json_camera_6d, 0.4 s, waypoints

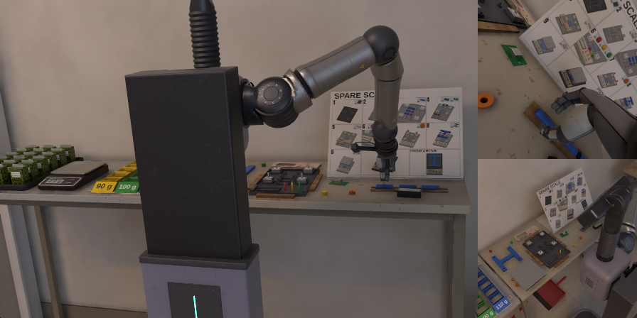R 436 62 1673, 8 96 25, 32 -26 91, 33, tips 13 17 105, 20 62 105, 5 63 105, -8 34 55. Base. Camera 550, -8 -96 -25
{"arm": {"position": [0.436, 0.062, 1.673], "rotation": [-0.943, -0.009, 0.333, 0.323, -0.264, 0.909], "gripper": 0.033, "thumb": [0.013, 0.017, 0.105], "index": [0.020, 0.062, 0.105], "middle": [0.005, 0.063, 0.105], "ring": [-0.008, 0.034, 0.055]}, "base": [0.000, 0.000, 0.000]}

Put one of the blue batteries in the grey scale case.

{"arm": {"position": [0.437, 0.070, 1.674], "rotation": [-0.943, -0.008, 0.333, 0.323, -0.264, 0.909], "gripper": 0.014, "thumb": [0.014, 0.034, 0.101], "index": [0.020, 0.051, 0.104], "middle": [0.005, 0.053, 0.103], "ring": [-0.008, 0.034, 0.055]}, "base": [0.000, 0.000, 0.000]}
